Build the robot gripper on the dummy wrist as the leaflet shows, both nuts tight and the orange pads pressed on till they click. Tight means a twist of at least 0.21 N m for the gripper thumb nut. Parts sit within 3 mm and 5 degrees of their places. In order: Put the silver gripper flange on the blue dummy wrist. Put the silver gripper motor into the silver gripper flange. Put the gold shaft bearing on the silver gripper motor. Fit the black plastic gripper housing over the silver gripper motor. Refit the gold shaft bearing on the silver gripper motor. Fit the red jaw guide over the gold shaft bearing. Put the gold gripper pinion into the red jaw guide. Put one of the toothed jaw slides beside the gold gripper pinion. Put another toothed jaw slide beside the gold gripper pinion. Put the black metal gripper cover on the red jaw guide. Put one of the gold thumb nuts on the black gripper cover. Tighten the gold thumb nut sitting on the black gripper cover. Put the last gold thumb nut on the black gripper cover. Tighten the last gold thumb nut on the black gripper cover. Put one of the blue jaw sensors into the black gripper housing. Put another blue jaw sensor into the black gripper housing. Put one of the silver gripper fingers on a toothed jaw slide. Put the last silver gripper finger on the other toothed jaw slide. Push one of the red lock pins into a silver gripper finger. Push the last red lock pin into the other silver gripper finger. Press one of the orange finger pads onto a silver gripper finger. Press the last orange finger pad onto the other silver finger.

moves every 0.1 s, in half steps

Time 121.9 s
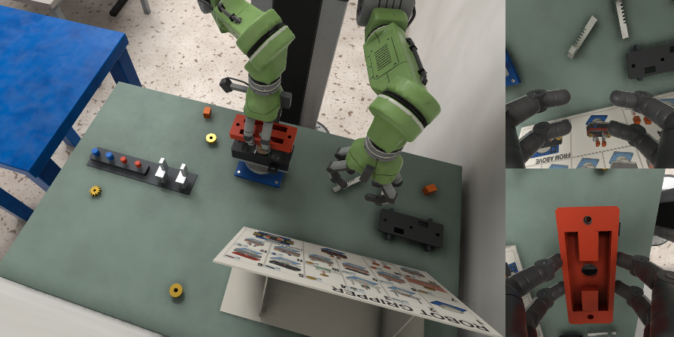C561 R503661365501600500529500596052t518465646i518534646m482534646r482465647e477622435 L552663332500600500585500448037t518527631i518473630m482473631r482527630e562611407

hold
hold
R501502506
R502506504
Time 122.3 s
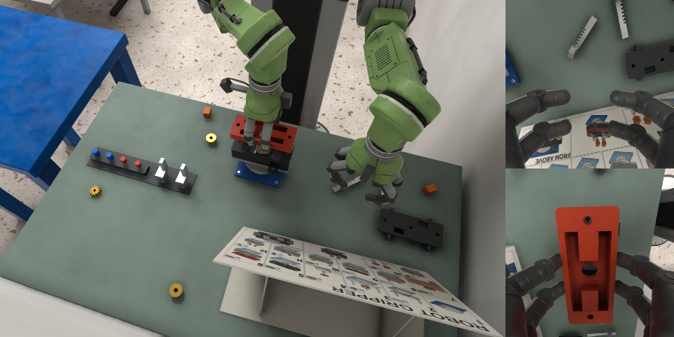C561 R504662366501600500529500596052t518465646i518534646m482534646r482465647e477622435 L552662332500600500585500448037t518527631i518473630m482473631r482527630e562611407

R500508503
R499508502
R499510502
R499510502
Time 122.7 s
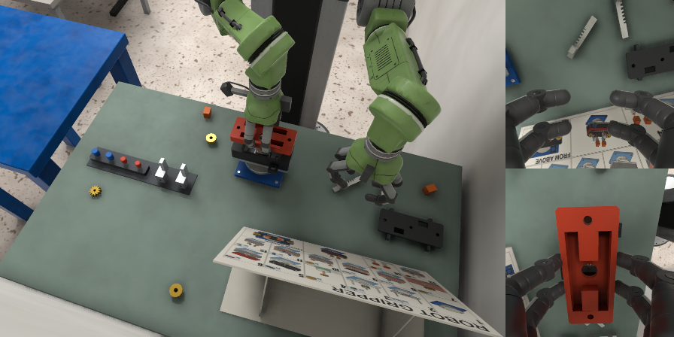C561 R504665365501600500529500596052t518465646i518534646m482534646r482465647e477623435 L552663332500600500585500448037t518527631i518473630m482473631r482527630e562611407

R500508503
R500508503
R499508502
R499508502
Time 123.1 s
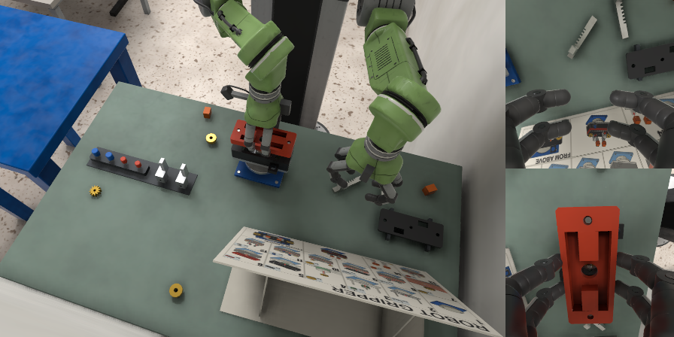C561 R503667365501600500529500596052t518465646i518534646m482534646r482465647e477624436 L552662332500600500585500448037t518527631i518473630m482473631r482527630e562611407

R500508503
R500508503
R499508502
R500508503
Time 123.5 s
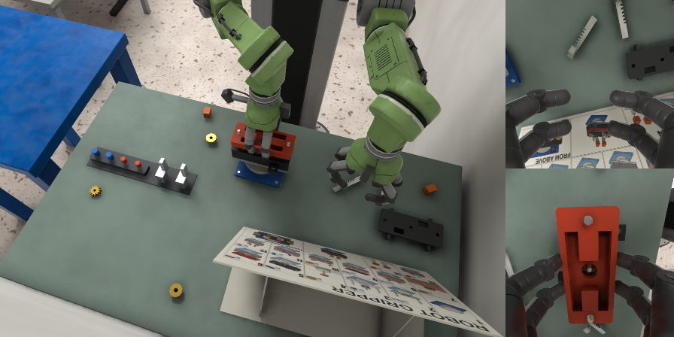C561 R504670365501600500529500596052t518465646i518534646m482534646r482465647e477625436 L552662332500600500585500448037t518527631i518473630m482473631r482527630e562611407

R500508503
R500508503
R500510503
R499510502
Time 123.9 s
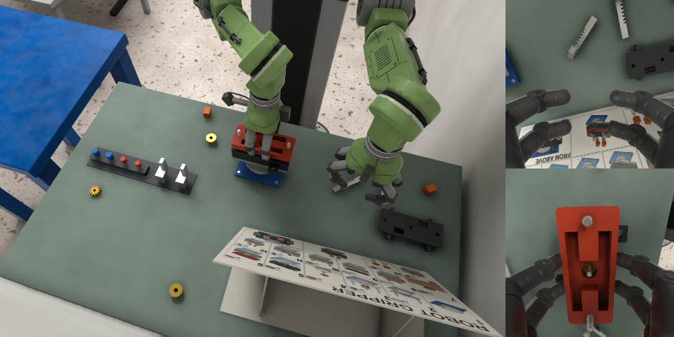C561 R504672365501600500529500596052t518465646i518534646m482534646r482465647e477626436 L552662332500600500585500448037t518527631i518473630m482473631r482527630e562611407

R499508502
R500508503
R500506503
R499502502
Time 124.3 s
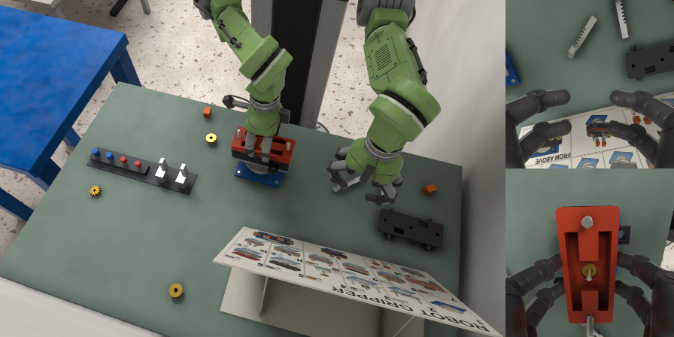C561 R504674365501600500529500596052t518465646i518534646m482534646r482465647e477627437 L552662332500600500585500448037t518527631i518473630m482473631r482527630e562611407

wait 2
Rt500510498i501484497m501484497r501516497
Rt500503499i500495499m500495499r500506499
Rt500499500i500501500m500501500r500499500
R498496503t500499500i500501500m500501500r500499500
R496480505t500498500i500501500m500501500r500498500
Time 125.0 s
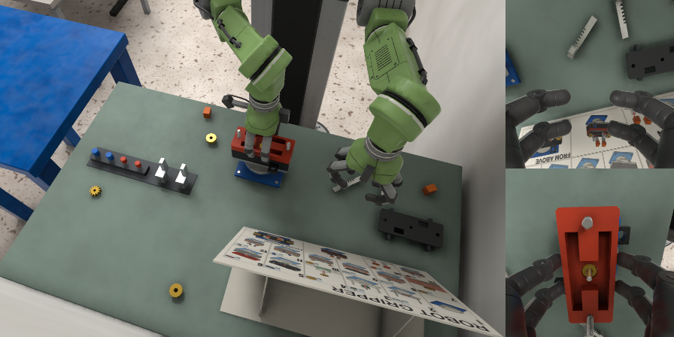C561 R503674366501600500529500596056t518463646i518536646m482536647r482463647e477627437 L552663332500600500585500448037t518527631i518473630m482473631r482527630e562611407

R488462506t500498500i500502500m500502500r500498500
R454464517499504502500t500495500i500506500m500506500r500495500
R414476529500508500500t500492500i500509500m500509500r500492500
R390482531502510501500
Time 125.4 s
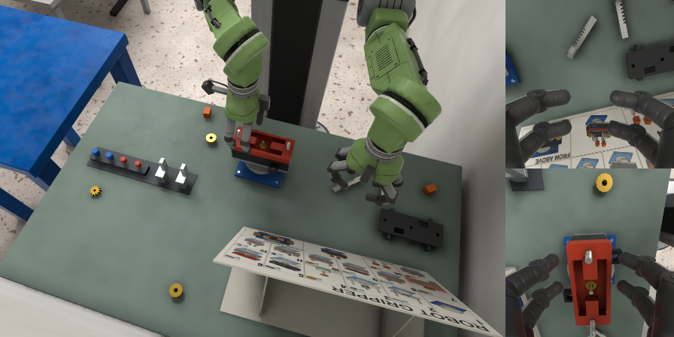C561 R490667369501600499532500595069t518457646i518542646m482542647r482458647e474625441 L552663332500600500585500448037t518527631i518473630m482473631r482527630e562611407

R381486526502510501500
R376490512502510501500
R374494498500510503500t500503500i500497500m500497500r500503500
R374498486500508503500t500509500i500491500m500491500r500509500
